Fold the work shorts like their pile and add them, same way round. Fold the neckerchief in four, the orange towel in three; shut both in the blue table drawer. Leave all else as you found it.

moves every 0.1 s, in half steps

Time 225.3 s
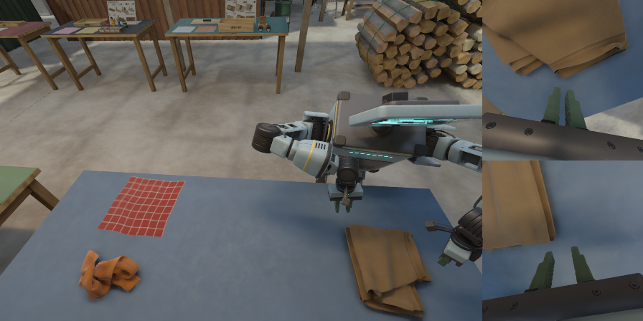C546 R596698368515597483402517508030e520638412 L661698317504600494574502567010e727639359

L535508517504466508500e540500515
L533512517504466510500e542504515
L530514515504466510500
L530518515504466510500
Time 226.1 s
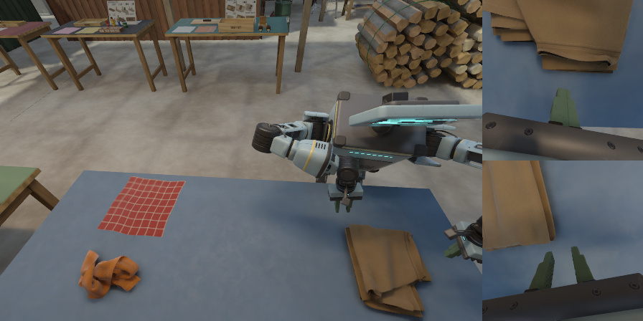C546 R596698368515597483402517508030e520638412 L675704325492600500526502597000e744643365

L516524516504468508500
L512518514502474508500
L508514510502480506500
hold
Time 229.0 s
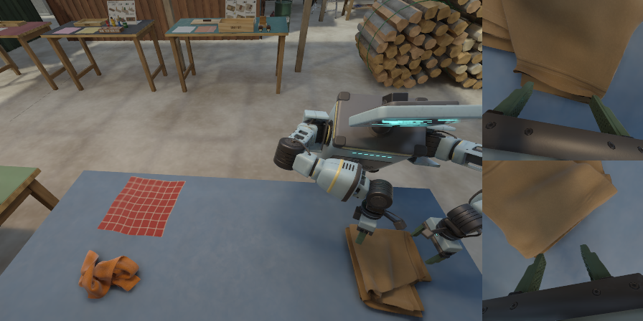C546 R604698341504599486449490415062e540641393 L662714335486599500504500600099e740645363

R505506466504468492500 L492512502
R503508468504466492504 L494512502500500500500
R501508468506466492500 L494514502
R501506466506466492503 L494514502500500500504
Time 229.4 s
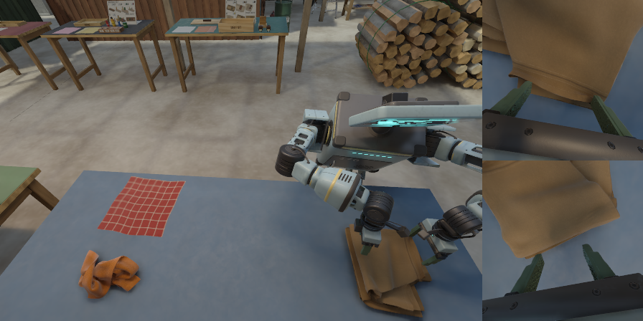C546 R605699333513599492472496404069e541647390 L661717335486599500504500600104e739646362

R501508464504466492500 L496514500
R499508466504468492500 L496516500
R497506472504474494500 L498514500e494496498
R497504480502482496500 L500508500e494498498
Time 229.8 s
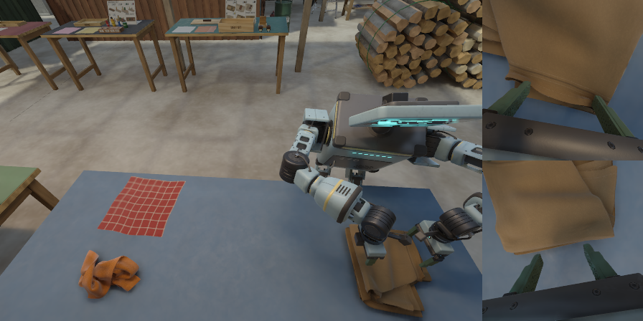C546 R604701327520598498493499400069e545652387 L660720335486599500504500600104e738646361

R500502490500490498500 L500502500e500500500
L500502500
hold
hold
L500502500
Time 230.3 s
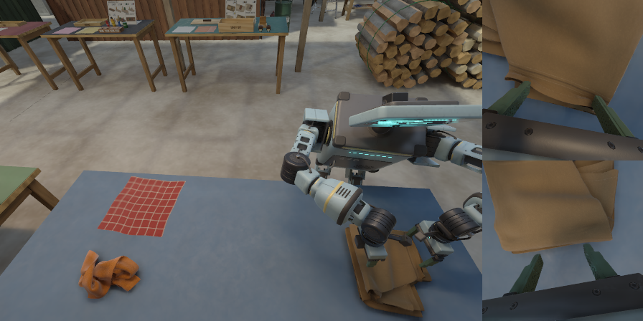C546 R604701326520598499496499400069e546653386 L660720335486599500504500600104e738646361

L500504500
L500504500
L498504500
L498504500
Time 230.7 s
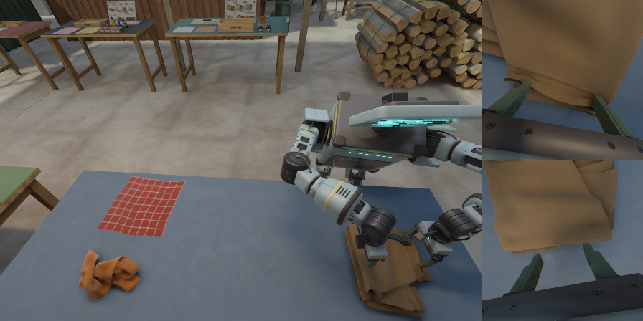C546 R604701326520598498495499400069e546653386 L660721335486599500504500600104e738647361

L500504500
L500504500
L500506500
hold
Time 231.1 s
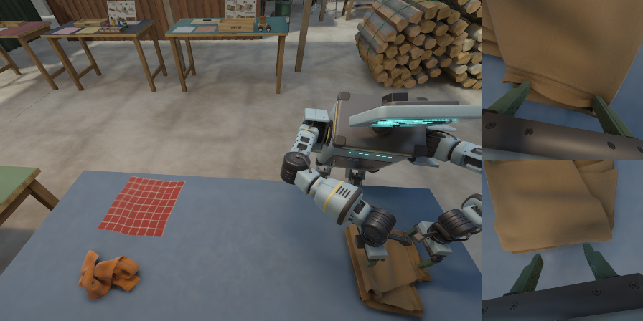C546 R604701326520598498495499400069e546653386 L660722335486599500504500600104e737647360

L500504500
L498504500
L498506500
L502506500
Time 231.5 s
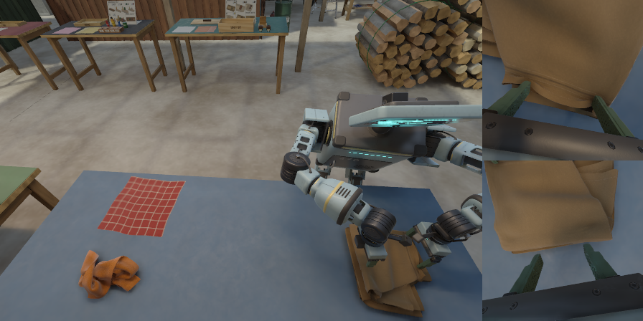C546 R604701326520598498495499400069e546653386 L660723335486599500504500600104e737648360

L508504500
L512502500
L516504500
L516506500
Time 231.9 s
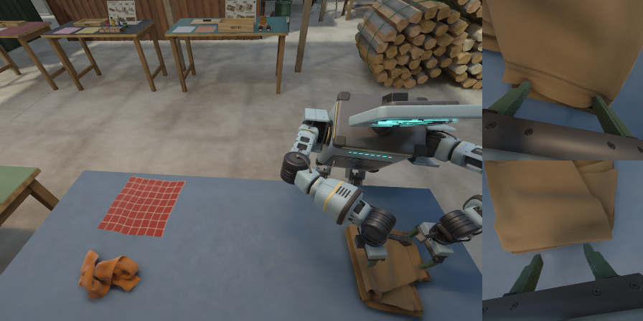C546 R604701326520598498495499400069e546653386 L663723335486599501504500600104e739648361

L516504500
L514502500
L512502500
L510504500
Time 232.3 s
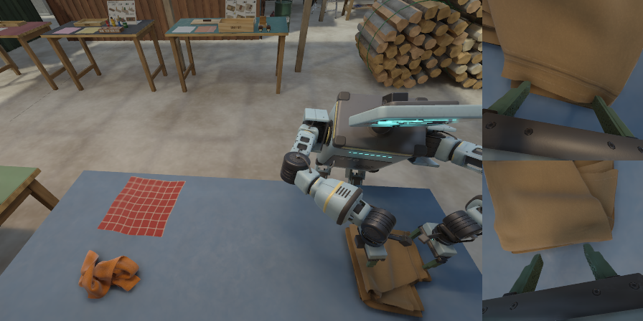C546 R604701326520598498495499400069e546653386 L665724335486599500504500600104e742649362

hold
hold
hold
R504502490 L500496500500500500496
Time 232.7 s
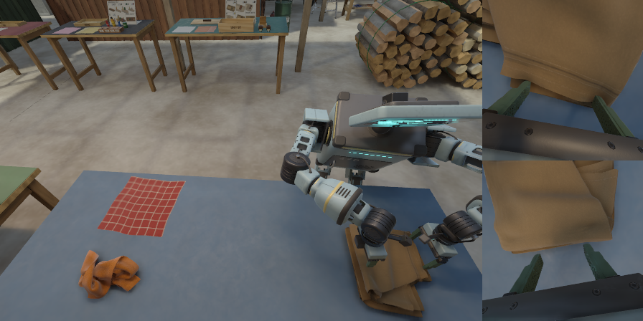C546 R604701326520598498495499400069e546653386 L666724335486599500504500600104e742649362

R507506480500500498497 L502492498
R511512470 L504486496500502500495
R513518464500500496500 L504482496
R515524464502500496497 L504476494500500500495
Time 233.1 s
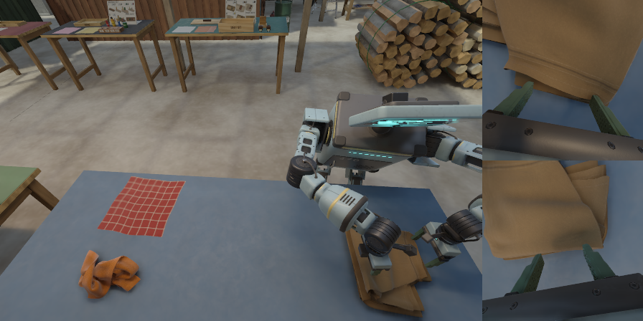C546 R607704319523597499495500400063e551656384 L667721334486599501505500600090e743649363

R517528467500500496496 L504472492
R519532475 L504466488500500500495
R518538483 L502464486
R516542488500500500500 L500462484500500500495e492480502
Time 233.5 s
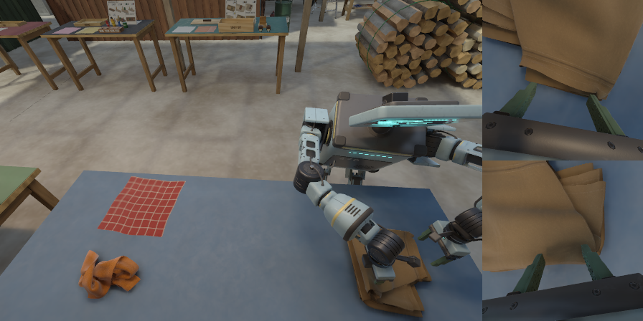C546 R611711314524597499496500400062e558660381 L667714332486599501505500600080e743647364

R514542490 L497462480
R510534494 L498470484500500498495
R506526498 L498478488
R502512498500500500497 L500488494500500500495
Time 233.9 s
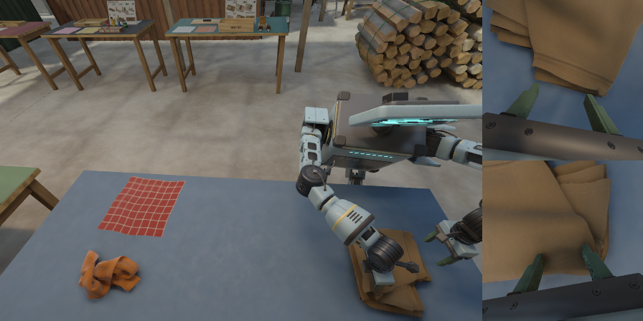C546 R612718313524597499495500400062e561664380 L667708329486599501505500600075e741643364

R502504500500500500508 L500496498
L500500500500500500495
hold
L500500500500500500495
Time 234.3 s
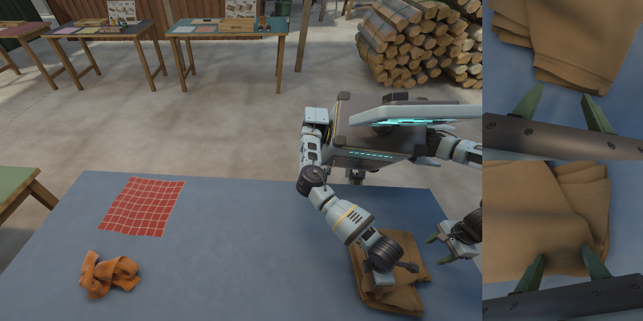C546 R613718313524597499495500400060e561665379 L667707328486599501505500600060e741643364

hold
L500500500500500500495
hold
L500500500500500500495
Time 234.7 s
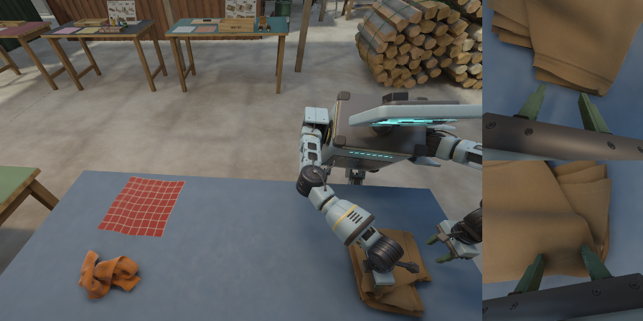C546 R613718313524597499495500400060e561665379 L667707328486599501505500600050e741643364

hold
L500500500500500500495
hold
R500502500 L500500500500500500496
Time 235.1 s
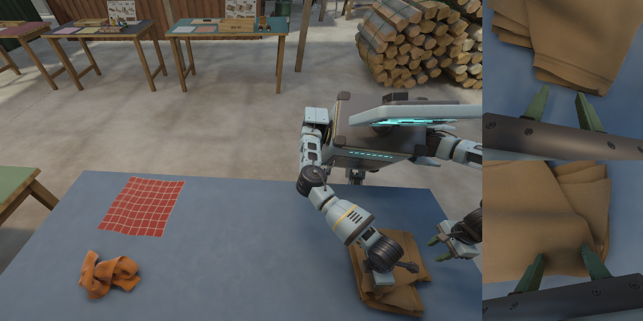C546 R613718313524597499495500400060e561665379 L667707328486599501505500600041e742643364

hold
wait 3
R500504500
R500508500
R500512500
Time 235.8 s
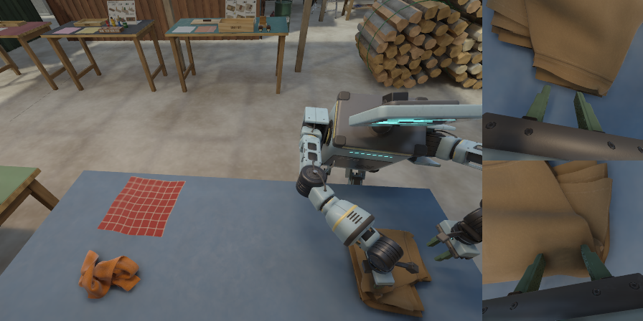C546 R613719313524597499495500400060e561665379 L667707328486599501505500600041e742643364

R500512500
R500514500
R500516500
R500518500
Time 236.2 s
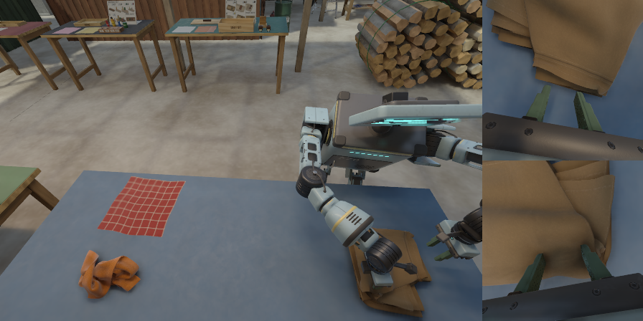C546 R612721313524597500495501400060e561666379 L667707328486599501505500600041e742643364

R502496500
hold
hold
R500502500
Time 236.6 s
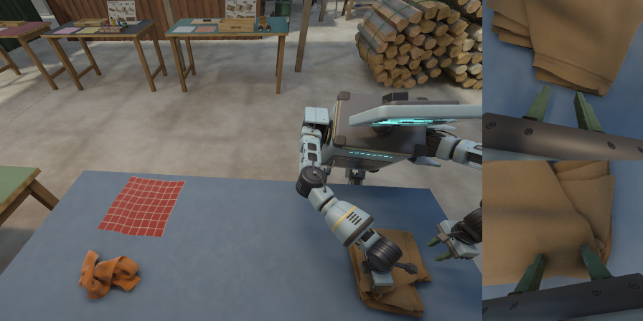C546 R613721313524597500496501400060e561666379 L667707328486599501505500600041e742643364

hold
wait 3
R502504500
hold
R502504500
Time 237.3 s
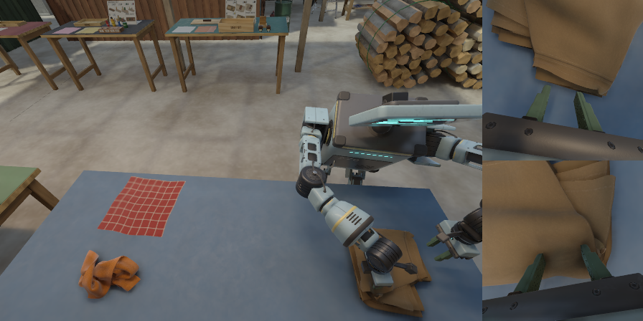C546 R613721313524597499495500400060e561666379 L667707328486599501505500600041e742643364

R500504500
hold
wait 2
R502504500 L492506496500500500497
L484512490
